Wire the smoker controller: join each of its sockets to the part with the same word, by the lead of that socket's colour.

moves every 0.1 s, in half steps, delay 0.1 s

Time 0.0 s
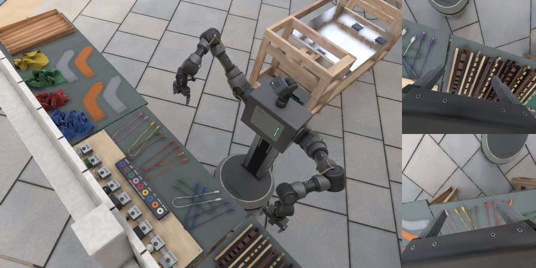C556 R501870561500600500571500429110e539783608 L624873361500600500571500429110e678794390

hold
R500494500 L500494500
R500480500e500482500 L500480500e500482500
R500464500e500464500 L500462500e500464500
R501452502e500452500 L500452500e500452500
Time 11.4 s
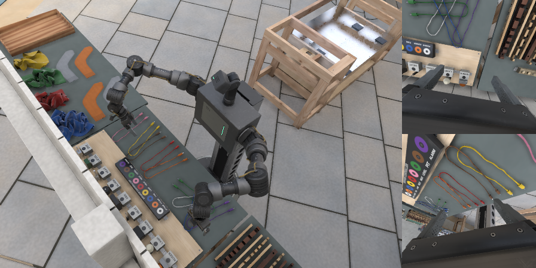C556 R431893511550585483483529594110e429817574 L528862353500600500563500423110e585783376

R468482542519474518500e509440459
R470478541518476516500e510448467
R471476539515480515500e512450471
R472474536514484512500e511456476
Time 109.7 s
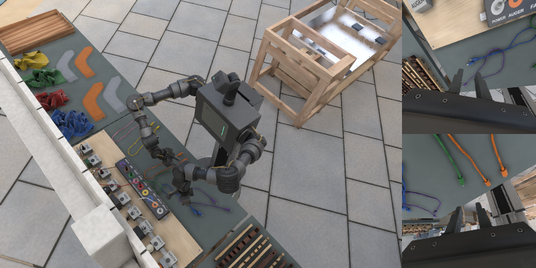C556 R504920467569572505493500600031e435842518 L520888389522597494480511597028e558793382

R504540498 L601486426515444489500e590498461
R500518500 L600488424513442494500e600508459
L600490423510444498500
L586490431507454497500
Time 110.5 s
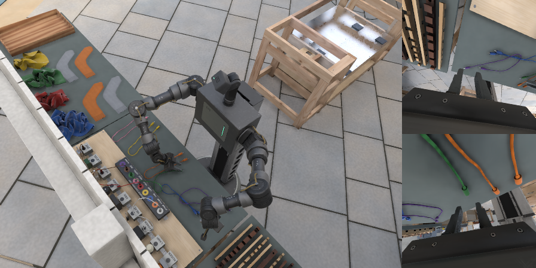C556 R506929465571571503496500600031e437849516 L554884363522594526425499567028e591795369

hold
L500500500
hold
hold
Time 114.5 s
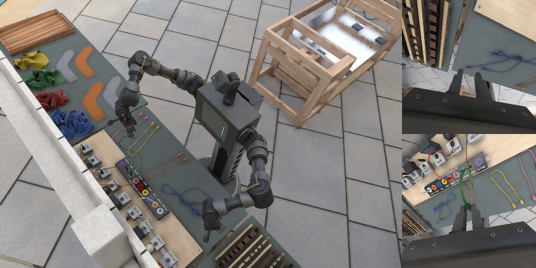C556 R431855473513598485453520586012e442781543 L555884362522594526424500565028e592795369

R330458514481482536500e496506515
R330462514481482536500e486522508
R330478514480484535500e476538504
R331502511480484535500e468554501
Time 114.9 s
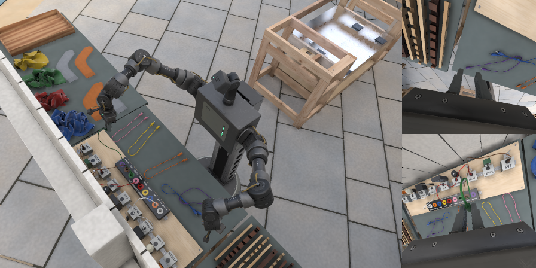C556 R399846475493596472438518577012e442780546 L555884362522594526424500565028e592796369

R349550508482484534500
R375598503482484534500
R414636498482486534500
R449654492481486532500
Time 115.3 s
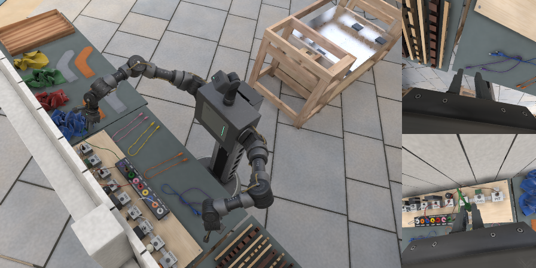C556 R371857477477588459427512567012e435793548 L555884362522594526424500565028e592795369

R473664488482486529500
R483668486483488527500
R487670484484488524500
R487668486487490521500
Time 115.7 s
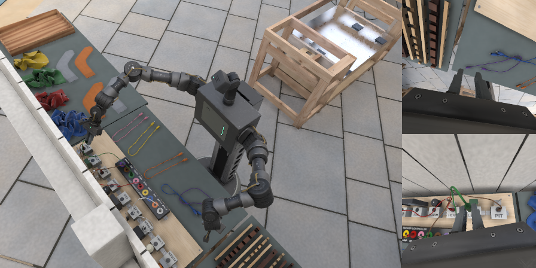C556 R366888474465578447420504559012e428814558 L555884362522594526424500565028e592795369

R489648489489492515500e493598488
R494618492493496509500e498580479
R499578494e500554480
R502548495
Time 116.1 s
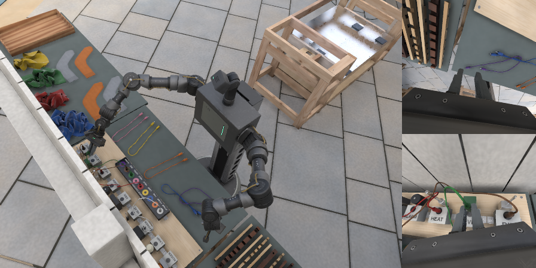C556 R363914472462571441417501555012e426833556 L555884362522594526424500565028e592795369

R501522497
hold
hold
hold
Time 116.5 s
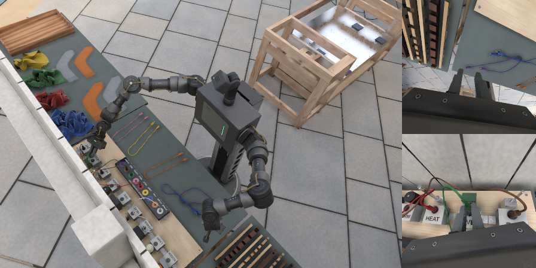C556 R364918472461571441417500555012e426837554 L555884362522594526424500565028e592795369

hold
R505508496498500501500
R508516492
R508520492499500503500
R503518497
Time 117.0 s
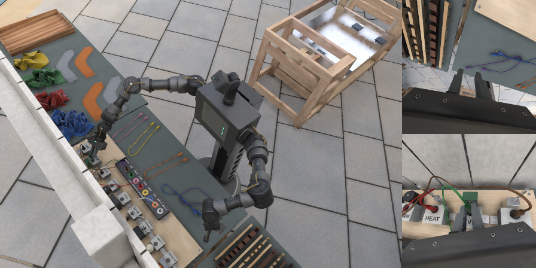C556 R364920471461570441417500555012e426838554 L555884362522594526424500565028e592795369

R502514499
R501512502
R501510502
R500510500
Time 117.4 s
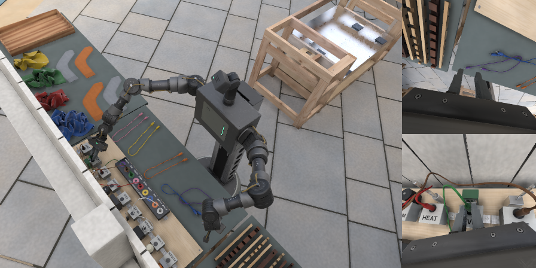C556 R365923471460570441417500555012e426841553 L555884362522594526424500565028e592795369

R500510500
R500510500
hold
hold
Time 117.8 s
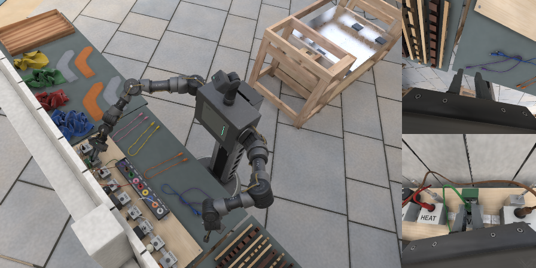C556 R365924471460569440417500555012e427842553 L555884362522594526424500565028e592795369

R500508500
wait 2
R500516500501500497500
R501524502503500497500
R500530500
R501532502506500498500
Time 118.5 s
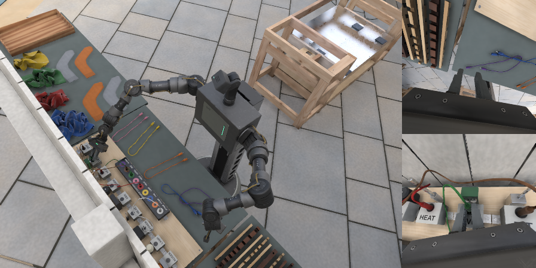C556 R365925471460570440417500555012e427843552 L555884362522594526424500565028e592795369

R501536502
R501538502
hold
R501528502
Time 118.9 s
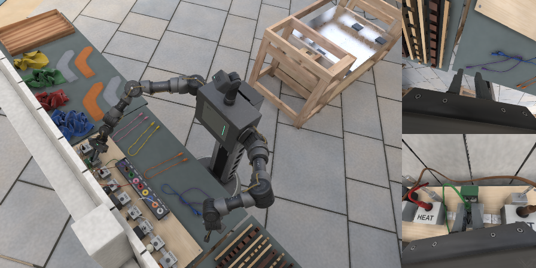C556 R365926470460569440417499556012e427844552 L556884362522594526424500565028e592795369

R501518502
R501508502501500497500
R501502502
R500500500
hold
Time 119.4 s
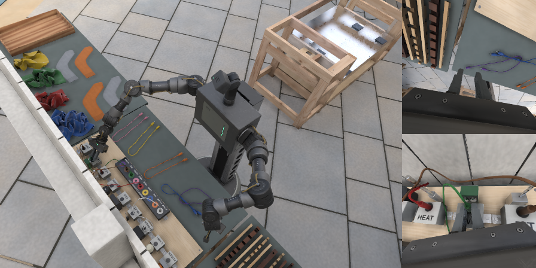C556 R365926470460570440417500556012e427844553 L555884362522594526424500565028e592795369

hold
hold
R500498500
hold
hold
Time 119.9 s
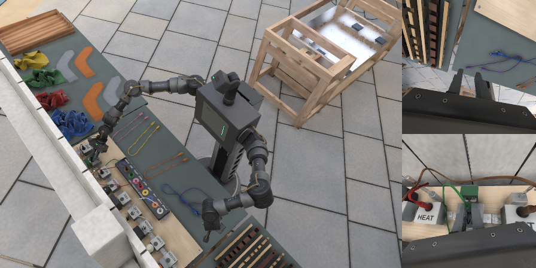C556 R365926470460570441417500556012e427844552 L555884362522594526424500565028e592795369

hold
R500496500500500500515
hold
hold
hold
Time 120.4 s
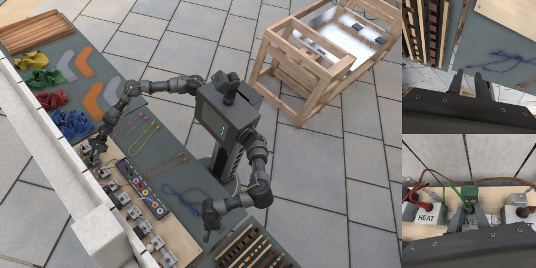C556 R365926470460570441417500556027e427843552 L555884362522594526424500565028e592795369

R502498504500500500503
R508482514
R517460525
R526430537505500496500
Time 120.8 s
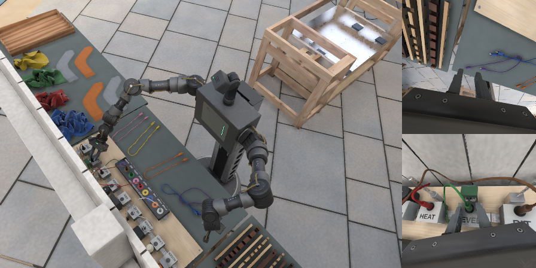C556 R365924472460570441417500556030e427842554 L555884362522594526424500565028e592795369

R535408546511502489500
R551392543518504481500e504414550
R576398539524506475500e507410532
R609432532529508470500
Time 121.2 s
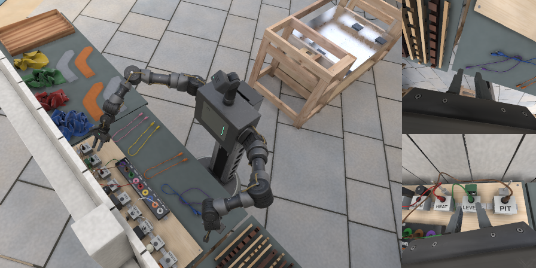C556 R374906480465577447418502557030e426828565 L555884362522594526424500565028e592796369

R637472526532510467500
R655506523535510465500
R659520521536510463500
R658528519538510462500e501474436
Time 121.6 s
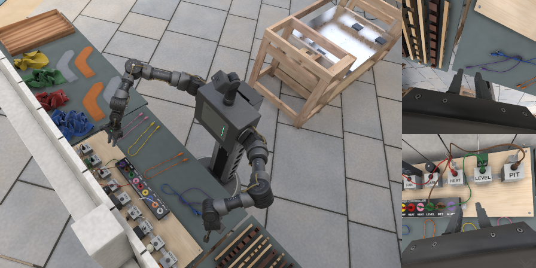C556 R400901485481592466423507563030e428816566 L555884362522594526424500565028e592796369

R658528519540510461500
R658528519540510461500
R660526519539512459500
R660526519539512459500
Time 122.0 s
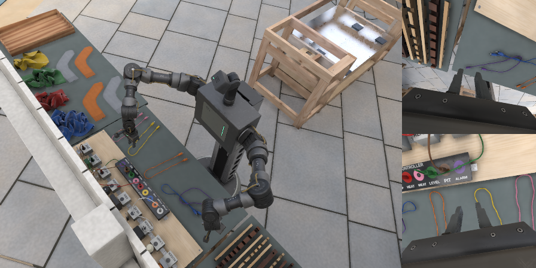C556 R431906489504600491430509571030e428813553 L555884362522594526424500565028e592796369

R660524519539510459500e508518416
R662524518539510459500
R659522517538510462500
R661522516536510463500
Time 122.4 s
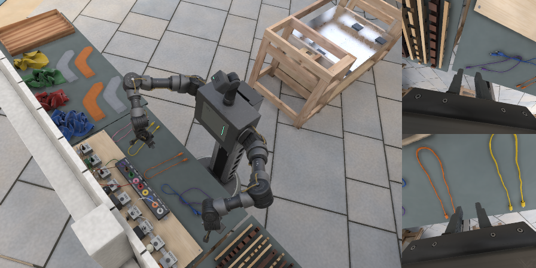C556 R461911493529594515437507578030e429817538 L555884362522594526424500565028e592796369

R661526516534510464500
R659538515532510467500
R648550515529510470500e521592437
R615562510522508475500e524590449
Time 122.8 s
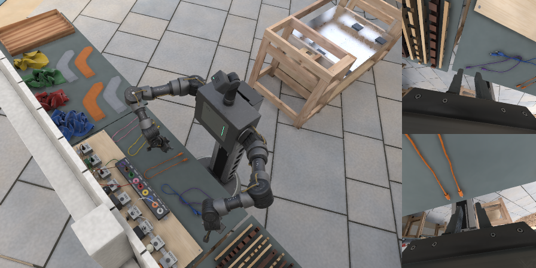C556 R492917495550580532444502583030e431830525 L555884362522594526424500565028e592796369

R577568506516504482500e524584464
R538556503509502490500e517562480
R514536503
R502516499499502498500
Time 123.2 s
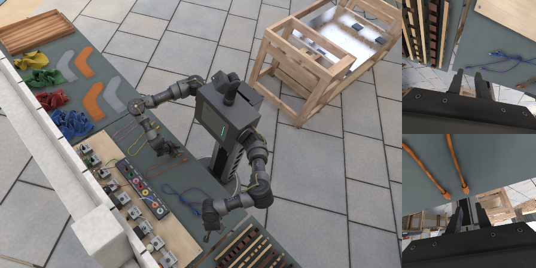C556 R505928497559571538446500584030e436846517 L555884362522594526424500565028e592796369

R500508500
R500500500500500500500
hold
hold
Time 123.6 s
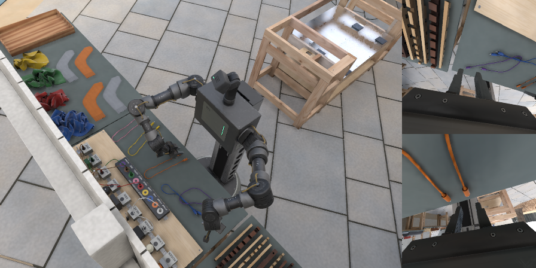C556 R505930497560571538446500584030e436847517 L555884362522594526424500565028e592795369

R500500500
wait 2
R501524502500500500497
R503546503500498500494
R503552503
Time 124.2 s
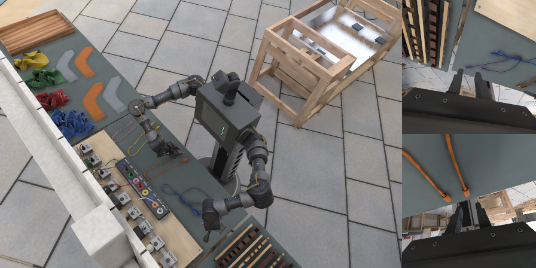C556 R505931497559571538446500584030e436848516 L555884362522594526424500565028e592795369

R501540502500500500493
R500528500
R500518500
R500508500
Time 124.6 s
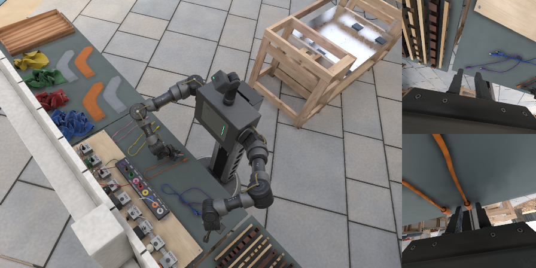C556 R506939497560571538446500584030e438854515 L555884362522594526424500565028e592795369

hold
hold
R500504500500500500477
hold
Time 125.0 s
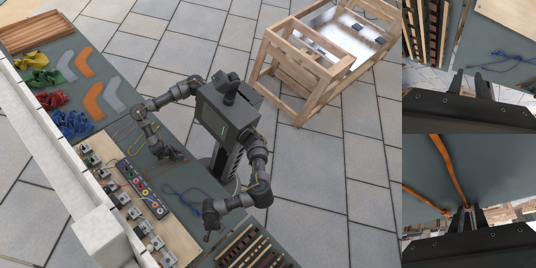C556 R506940497560571538446500584017e439854515 L555884362522594526424500565028e592795369

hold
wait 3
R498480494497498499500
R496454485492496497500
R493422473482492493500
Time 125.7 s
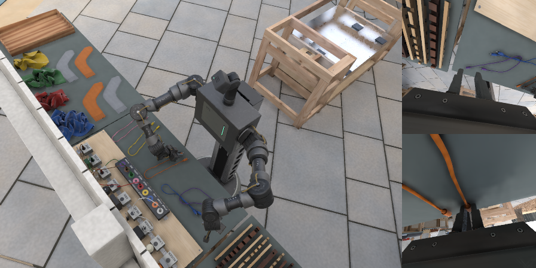C556 R505939497560570538445501584012e439854515 L555884362522594526424500565028e592795369

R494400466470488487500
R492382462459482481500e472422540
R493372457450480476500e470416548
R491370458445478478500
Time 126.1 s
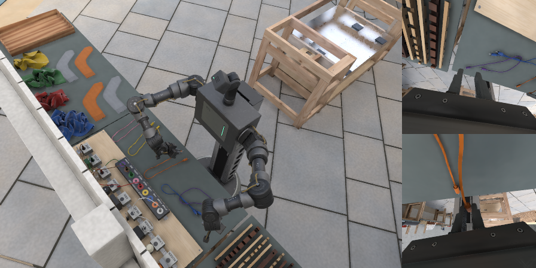C556 R504921490562572530440520577014e434842519 L555884362522594526424500565028e592795369

R491370458442478481500
R492376462439478485500
R495376463437480486500
R495378467434480489500
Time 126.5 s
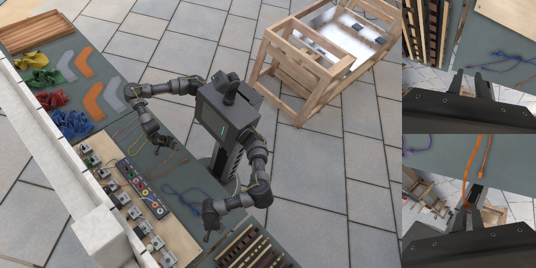C556 R502896482568572511434554553012e430827531 L555884362522594526424500565028e592795369

R495380467434480493500e492454567
R494378470433480496500e497456564
R495380472435480500500e499460559
R495380474434482502500e500466561
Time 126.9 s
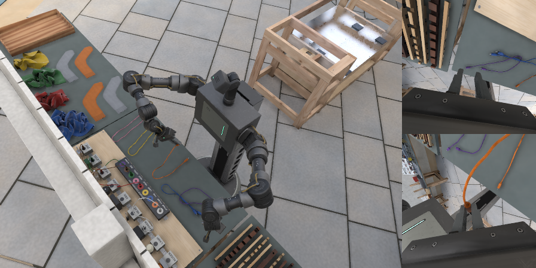C556 R501872475572569489433573514012e428817544 L555884362522594526424500565028e592795369

R495378474433484505500
R497378477433484507500
R496374480432484509500
R497372482433486511500
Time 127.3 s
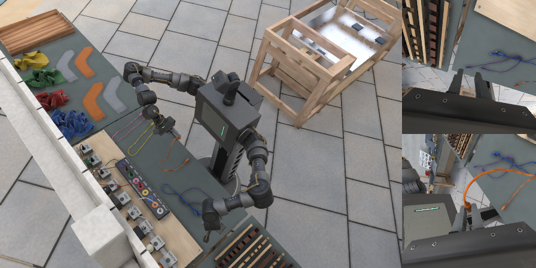C556 R500848470572561468431567473013e428811555 L555884362522594526424500565028e592795369

R497370484434490513500e508474544
R498368486434492513500e509474542
R500366489435494515500e509478537
R499364492435496515500e508484534
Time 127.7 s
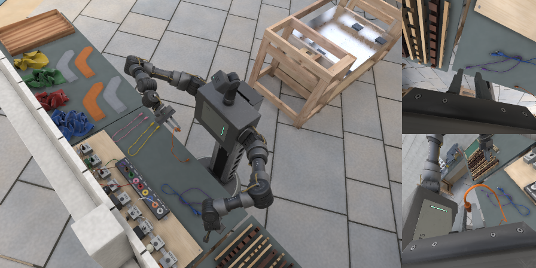C556 R500822467570549448429541442013e430806564 L555884362522594526424500565028e592795369

R498364494438498513500e509484527
R498378494449498509500e507482517
R500400496464498507500
R501432497480500504500
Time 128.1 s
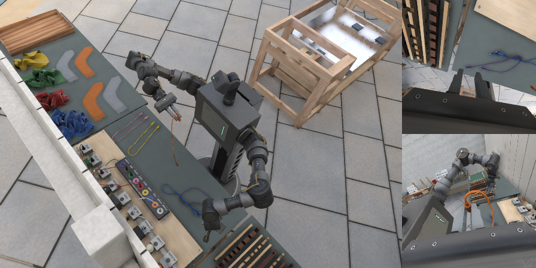C556 R499796466568531433428507431013e432802569 L555884362522594526424500565028e592796369

R502460499
R500482500
hold
hold
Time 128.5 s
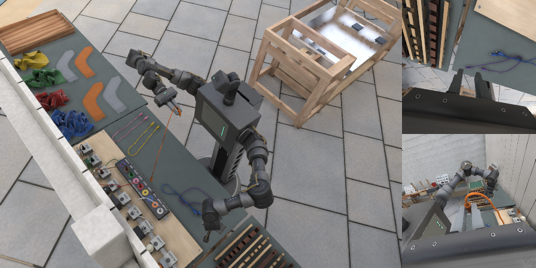C556 R499786466567526431428500430013e433799569 L555884362522594526424500565028e592795369

hold
hold
hold
R519510490
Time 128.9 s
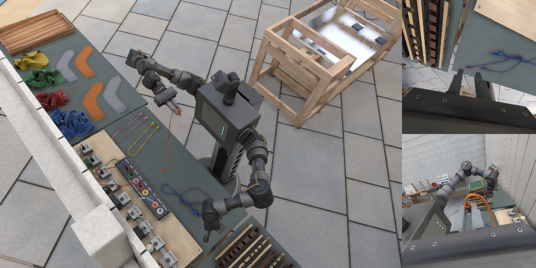C556 R499786466567526431428500430013e433799569 L555884362522594526424500565028e592795369

R537524480
R555548466
R561572454
R548604454502500499500
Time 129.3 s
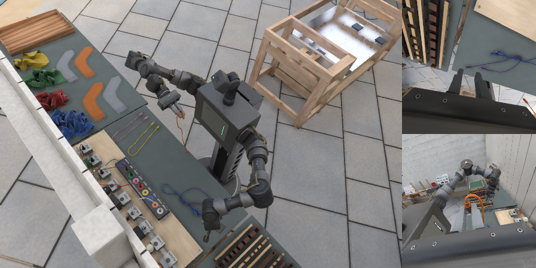C556 R505791462567526431428500430013e432799563 L555884362522594526424500565028e592795369

R524628459510498498500e485548445
R496636465528494495500e488546453
R479634466544492492500
R466628460548494490500
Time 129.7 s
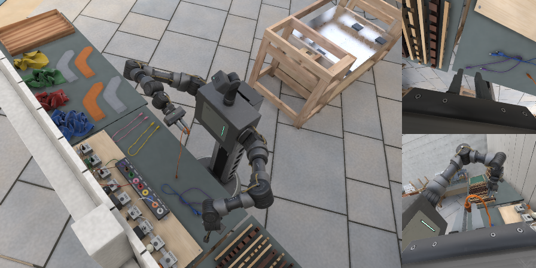C556 R511814453569530434430507429013e429807552 L555884362522594526424500565028e592795369

R459624450543500493500
R449618437529510496500
R443616429517520499500e500542459
R437616425509524505500
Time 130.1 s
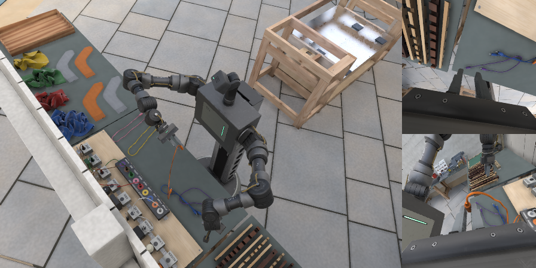C556 R503838444572543445431530434013e429816541 L555884362522594526424500565028e592795369

R432612422504526509500
R430612419502528514500
R430612417502530519500
R430612417502528525500
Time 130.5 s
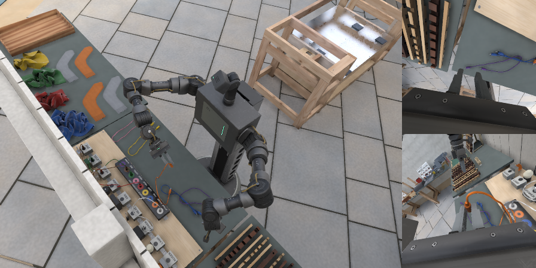C556 R491861428560549437420530448013e429825533 L555884362522594526424500565028e592795369

R431612421501526528500
R434618426504526531500e522530434
R440624432507526532500
R449628441511526530500
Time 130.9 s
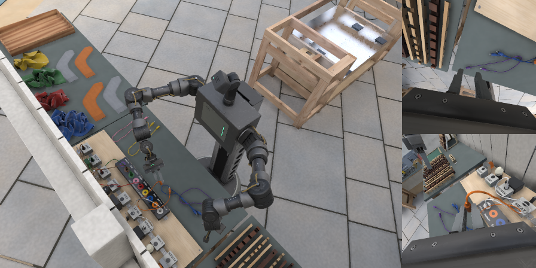C556 R477885413539559429408516463013e433833521 L555884362522594526424500565028e592796369

R457630451514526527500
R472616466510520519500
R486594478505510511500
R495562489
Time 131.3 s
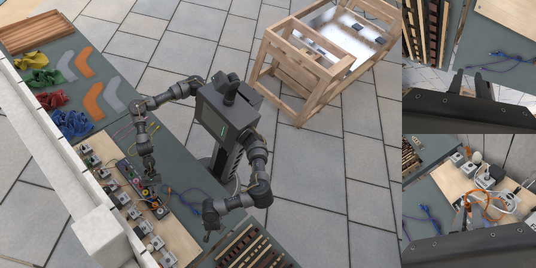C556 R469910403517570431402502478013e440842508 L555884362522594526424500565028e592796369

R498534496
R499512498
hold
R500500500
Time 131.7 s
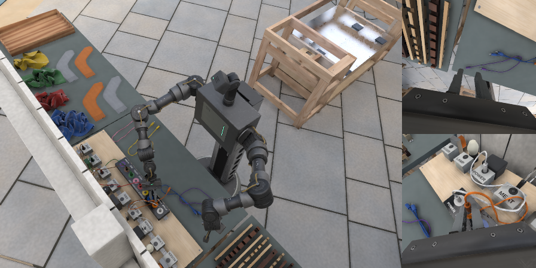C556 R468919401515570430402500480013e442848506 L555884362522594526424500565028e592796369

hold
hold
hold
R506508499486500497500
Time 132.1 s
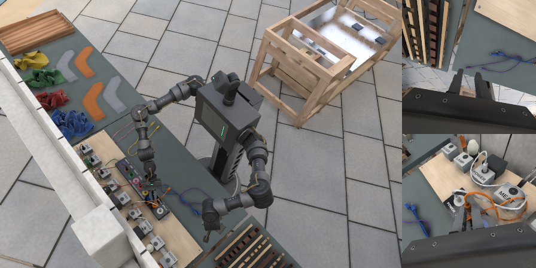C556 R468919401515570430402500480013e442848506 L555884362522594526424500565028e592796369

R513518499474500496500
R510524502479502496500
R503518503
R500514500
